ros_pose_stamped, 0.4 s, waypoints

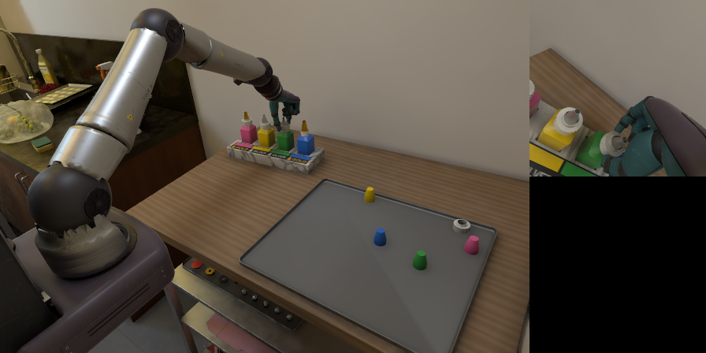R 777 130 126, 1 -1 -100, 100 5 1, 23, tips 17 21 125, 15 73 126, 6 45 69, -10 42 62, -22 40 56. Base. Camera -98 -552 627, 63 57 -53, 62 -78 -11
pose: {position: {x: 0.7772, y: 0.1302, z: 0.1256}, orientation: {x: 0.690, y: 0.724, z: 0.000, w: 0.008}}
gripper: {position: 0.0225}
thumb: {thumb_x: 0.0169, thumb_y: 0.0214, thumb_z: 0.1246}
index: {index_x: 0.0145, index_y: 0.0726, index_z: 0.1257}
middle: {middle_x: 0.0064, middle_y: 0.0452, middle_z: 0.0694}
ring: {ring_x: -0.0095, ring_y: 0.0418, ring_z: 0.0617}
little: {little_x: -0.0218, little_y: 0.0403, little_z: 0.0559}
base: {forward: 0.0000, left: 0.0000, turn_left: 0.000}

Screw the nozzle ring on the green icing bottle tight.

pose: {position: {x: 0.7771, y: 0.1302, z: 0.1241}, orientation: {x: 0.690, y: 0.723, z: 0.000, w: 0.008}}
gripper: {position: 0.0104}
thumb: {thumb_x: -0.0054, thumb_y: 0.0302, thumb_z: 0.1243}
index: {index_x: 0.0343, index_y: 0.0634, index_z: 0.1254}
middle: {middle_x: 0.0063, middle_y: 0.0452, middle_z: 0.0690}
ring: {ring_x: -0.0095, ring_y: 0.0417, ring_z: 0.0614}
little: {little_x: -0.0215, little_y: 0.0404, little_z: 0.0555}
base: {forward: -0.0001, left: -0.0002, turn_left: 0.000}
